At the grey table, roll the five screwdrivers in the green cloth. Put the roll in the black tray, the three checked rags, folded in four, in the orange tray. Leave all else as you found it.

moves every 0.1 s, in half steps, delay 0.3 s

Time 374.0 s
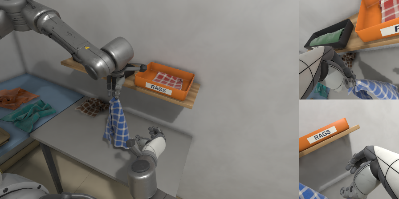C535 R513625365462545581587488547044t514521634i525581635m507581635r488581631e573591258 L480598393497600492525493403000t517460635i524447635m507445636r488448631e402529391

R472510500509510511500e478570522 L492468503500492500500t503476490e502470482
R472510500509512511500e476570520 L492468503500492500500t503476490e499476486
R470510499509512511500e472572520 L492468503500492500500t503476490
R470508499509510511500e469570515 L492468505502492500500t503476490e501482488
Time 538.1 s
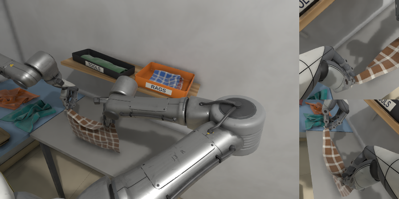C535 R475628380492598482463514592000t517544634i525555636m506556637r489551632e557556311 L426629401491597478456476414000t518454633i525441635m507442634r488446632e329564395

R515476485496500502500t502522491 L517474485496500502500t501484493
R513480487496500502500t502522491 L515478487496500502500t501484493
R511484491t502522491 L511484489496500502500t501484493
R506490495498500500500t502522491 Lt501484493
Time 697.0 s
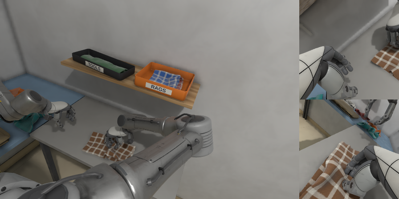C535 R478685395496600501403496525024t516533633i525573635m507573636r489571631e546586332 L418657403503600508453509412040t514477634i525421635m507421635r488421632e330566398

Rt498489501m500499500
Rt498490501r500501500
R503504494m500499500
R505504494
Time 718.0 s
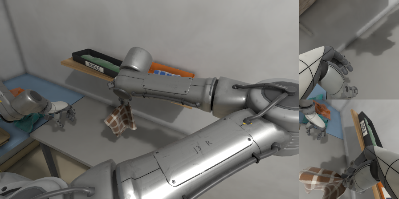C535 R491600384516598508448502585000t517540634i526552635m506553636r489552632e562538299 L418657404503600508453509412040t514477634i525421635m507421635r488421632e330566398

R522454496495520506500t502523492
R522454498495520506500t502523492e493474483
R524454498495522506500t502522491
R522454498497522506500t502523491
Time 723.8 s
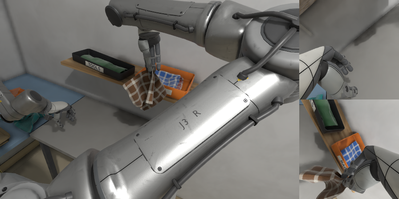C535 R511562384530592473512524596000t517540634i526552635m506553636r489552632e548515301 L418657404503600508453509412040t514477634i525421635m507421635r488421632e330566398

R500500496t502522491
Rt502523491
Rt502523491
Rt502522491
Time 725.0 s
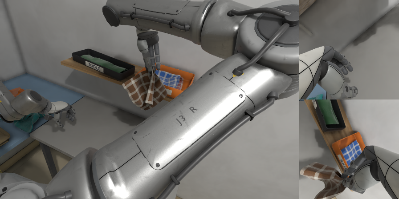C535 R511562384531591472512525596000t517540634i526552635m506553636r489552632e547515302 L418657404503600508453509412040t514477634i525421635m507421635r488421632e330566398

R502498498t502523491
R506498505502498500500t502522491
R509500513502496500500t502522491
R514502523502494500500t502523491e499506510
R517502530502492500500t502523491
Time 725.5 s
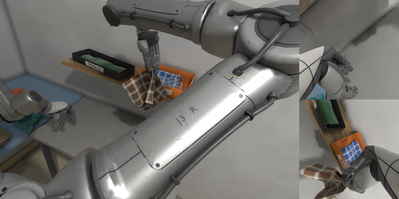C535 R512562384531591473511525596000t517540634i526552635m506553636r489552632e547515302 L418657404503600508453509412040t514477634i525421635m507421635r488421632e330566398

R517500530504492502500t502523491
R517500530504492502500t502522491
R519500530504492500500t502522491
R519502530504492500500t502523491
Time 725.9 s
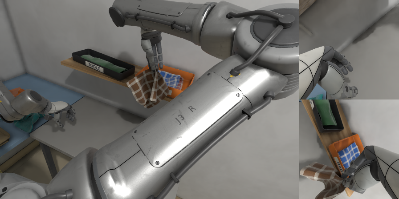C535 R515563390532592475507524597000t517540634i526552635m506553636r489552632e547516304 L418657404503600508453509412040t514477634i525421635m507421635r488421632e330566398

R517504530506494501500t502523491
R519506530506498499500t502523491
R520506528508502499500t502523491
R520506526508504499500t502523491
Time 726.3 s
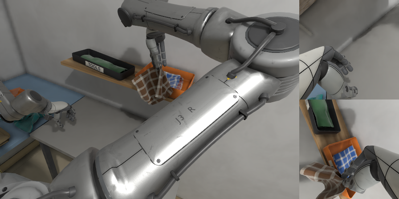C535 R519563397532592480501521598000t517540634i526552635m506553636r489552632e548519306 L418657404503600508453509412040t514477634i525421635m507421635r488421632e330566398

R520508526508504497500t502522491e497508514
R520508526508504497500t502522491e497508516
R520508526508504497500t502523491e497510516
R522508526508506499500t502523491
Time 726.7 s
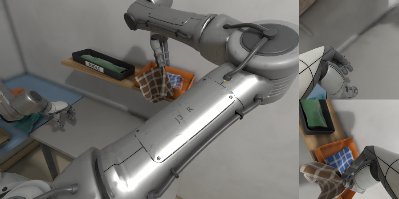C535 R523565404533593483504516599000t517540634i526552635m506553636r489552632e548521308 L418657404503600508453509412040t514477634i525421635m507421635r488421632e330566398

R520508528508506499500t502523491
R520508528508504497500t502523491
R520508526508504497500t502522491
R518508524508504499500t502522491
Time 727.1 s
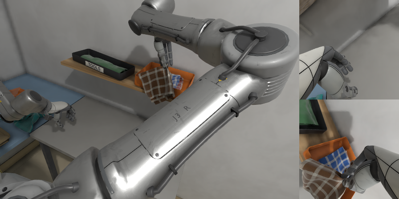C535 R527567410534593487508511599000t517540634i526552635m506553636r489552632e548523311 L418657404503600508453509412040t514477634i525421635m507421635r488421632e330566398

R514506519506504499500t502523491
R511504513504504498500t502523492
Rt502523491
R502498498t502523491
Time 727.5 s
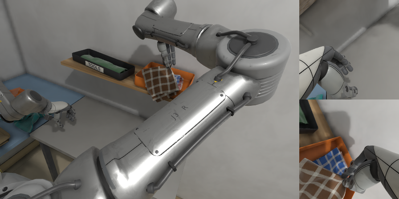C535 R531569416535593490511507599000t517540634i526552635m506553636r489552632e548526314 L418657404503600508453509412040t514477634i525421635m507421635r488421632e330566398

Rt502522491
Rt502522491
Rt502522491
R500500500502500500500t502522491
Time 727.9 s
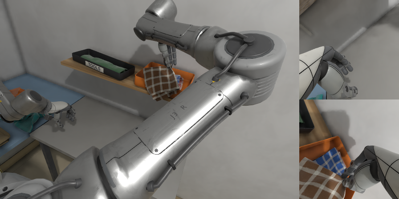C535 R532569417535593491512505599000t517540634i526552635m506553636r489552632e548526314 L418657403503600508453509412040t514477634i525421635m507421635r488421632e330566398

R498500504504506500500t502522491
R495500510506512501500t502522491
R495502516508518499500t502522491
R492504521510524499500t502522491
R492506523512526501500t502523491e477502532
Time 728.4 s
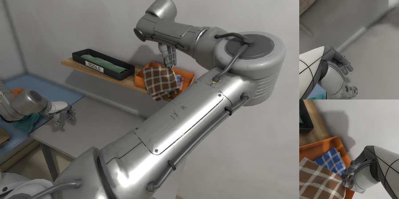C535 R532569418535593491516503599000t517540634i526552635m506553636r489552632e547526315 L418657403503600508453509412040t514477634i525421635m507421635r488421632e330566398

R492506523514526501500t502523491
R500504520514526501500t502522491
R507506517514524501500t502522491
R515508513514524503500t502522491
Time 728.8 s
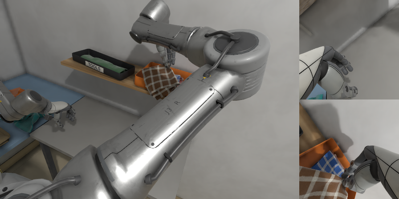C535 R530571423533594492531497595000t517540634i526552635m506553636r489552632e543526320 L418657404503600508453509412040t514477634i525421635m507421635r488421632e330566398

R519510510514524503500t502522492
R521508510514526505500t502522492
R523508508514524505500t502522491
R524510506514522505500t502522491
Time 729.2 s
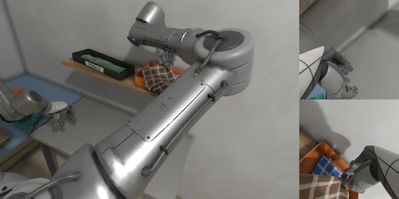C535 R532572427530595496547489587000t517540634i526552635m506553636r489552632e542529324 L418657404503600508453509412040t514477634i525421635m507421635r488421632e330566398

R526510504512520503500t502522491
R526508500512520505500t502522491
R526510498512518505500t502522491e504510500
R526510496514516505500t502522492e506508499
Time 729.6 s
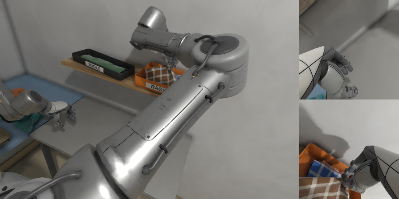C535 R536575429526596500562483577000t517540634i526552635m506553636r489552632e542531325 L418657404503600508453509412040t514477634i525421635m507421635r488421632e330566398

R526510496512514505500t502522492
R522508496510512503500t502522492
R516504495506508503500t502522491
Rt502522491
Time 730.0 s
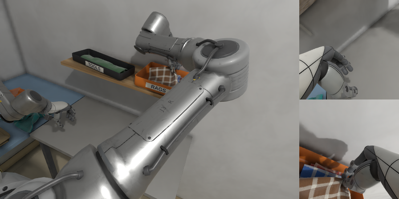C535 R542577430523597505571479567000t517540634i526552635m506553636r489552632e544533324 L418657404503600508453509412040t514477634i525421635m507421635r488421632e330566398

R500500496502502500500t502522491
R498498498t502522491
R500498498500500500500t502522491
Rt502522491
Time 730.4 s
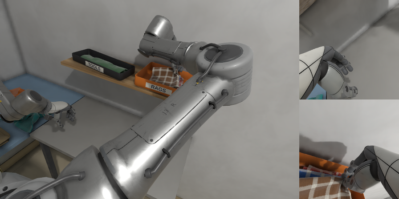C535 R545578430522597507575479563000t517540634i526552635m506553636r489552632e545534324 L418657404503600508453509412040t514477634i525421635m507421635r488421632e330566398

Rt502522492
Rt502522492
Rt502522491
R502502496502500500500t502522491
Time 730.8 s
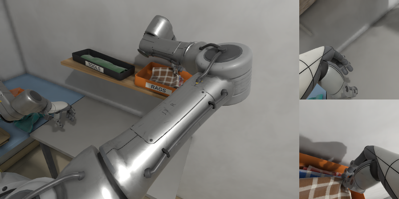C535 R544578430522597508575478562000t517540634i526552635m506553636r489552632e545534324 L418657404503600508453509412040t514477634i525421635m507421635r488421632e330566398

R504504498t502522491
R508508499504498502500t502522491
R508508501506496503500t502522491
R510510499506496503500t502522492
R510508499506498503500t502522492
R508506499t502522491
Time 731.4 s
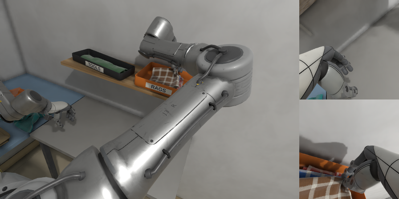C535 R545580430521597509575478563000t517540634i526552635m506553636r489552632e546535323 L418657404503600508453509412040t514477634i525421635m507421635r488421632e330566398

R504504500t502522491
R500502498502498500500t502522491
Rt502522491
R500498496t502522491
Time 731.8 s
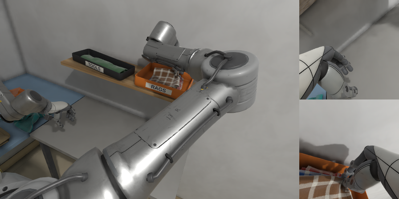C535 R547581431520597513574477563000t517540634i526552635m506553636r489552632e548537322 L418657403503600508453509412040t514477634i525421635m507421635r488421632e330566398

Rt502522492
Rt502522492
Rt502522492
Rt502517494i496492497m500496497r500503500
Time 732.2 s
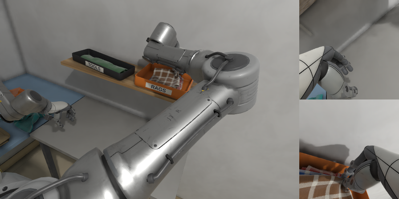C535 R547582431519597514573476564000t517540634i526552635m506553636r489552632e548537321 L418657404503600508453509412040t514477634i525421635m507421635r488421632e330566398

R498496496t500503497i499506500m501508499r500509500
Rt498489500i500518502m500516500r500520500
Rt497485500i500521500m500521500r500521500
Rt497484501i499519499m500517500
Rt499493500i499508498m500508499
Ri500502500
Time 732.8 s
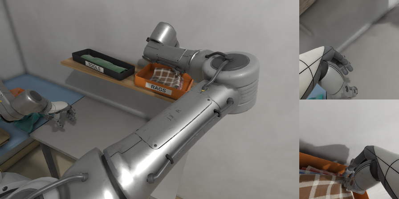C535 R547582431519597514573476564012t516536634i526564636m507565636r489566632e548537321 L418657404503600508453509412040t514477634i525421635m507421635r488421632e330566398

Rm500499500
hold
R498498496
R498496496
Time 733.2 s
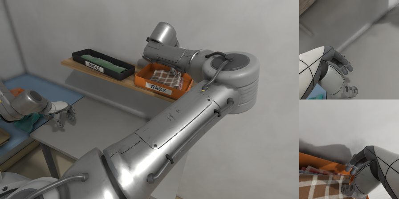C535 R547582431519597514573476564034t514525634i525576636m507576635r489576632e548537321 L418657404503600508453509412040t514477634i525421635m507421635r488421632e330566398

R498496496
R499496494
R499496494
R499492494
R496488496
R497484494
